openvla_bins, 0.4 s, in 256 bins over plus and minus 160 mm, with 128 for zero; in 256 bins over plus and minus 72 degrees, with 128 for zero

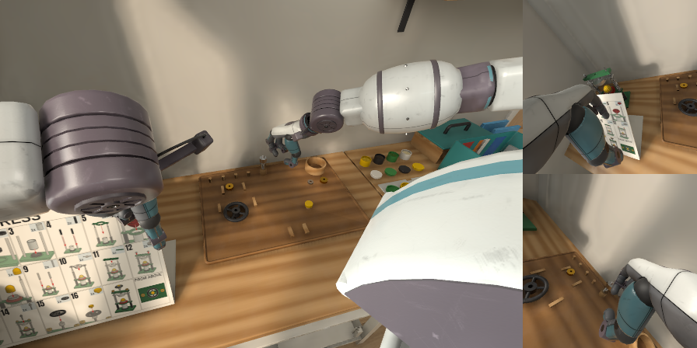R 68 -49 793, -4 74 68, -62 -55 56, 19, tips 24 31 133, 25 86 136, 9 54 93. L -210 91 413, 0 75 67, 78 41 -46, 46, tips 21 -12 153, 21 -103 155, 8 -54 93. Base. Head -52 42. Camera 638, 0 -75 -66

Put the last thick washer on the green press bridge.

198 148 173 129 130 128 41 128 128 128 128 128 128 128 128 128 128 128 128 128 128 128 98 128 128 128 128 128 128 128 128 128 128 128 128 128 128
